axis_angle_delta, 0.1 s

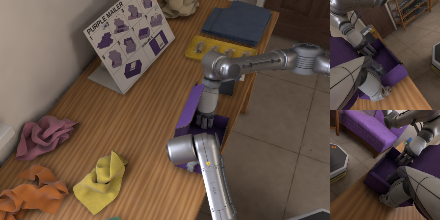R 675 -92 800, 2 -10 -99, -15 98 -10, 8, tips 17 39 134, 25 62 135, 7 65 135, -11 62 131. L 651 112 805, 0 9 -100, -8 99 9, 14, tips 16 -35 132, 24 -65 134, 7 -65 133, -11 -64 130. Base. Camera 460 696 1832, 29 -57 -77, -90 -44 -1

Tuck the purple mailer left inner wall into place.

right position: 0.1 -0.2 -0.4; rotation: -0.92 0.39 0.07 0.3; gripper: 0.8; thumb: -0.1 0.1 0.0; index: 0.0 -0.1 0.0; middle: 0.0 0.0 0.0; ring: 0.0 -0.1 0.0
left position: 0.1 0.3 -0.9; rotation: 0.83 0.54 0.14 0.6; gripper: 0.0; thumb: 0.2 -2.5 -1.1; index: -0.2 1.5 -0.6; middle: 0.0 0.6 -0.2; ring: 0.0 0.1 0.0
base: 0.0 0.0 0.0
